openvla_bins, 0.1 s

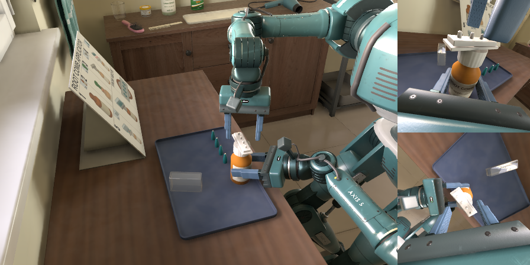R 108 3 800, 4 80 59, -99 -6 15, 60. L 108 85 862, -89 2 46, 38 -56 74, 52. Base. Camera 637, -4 -80 -59

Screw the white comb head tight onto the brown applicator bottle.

128 129 129 127 104 108 139 128 128 128 128 128 128 109 128 128 128
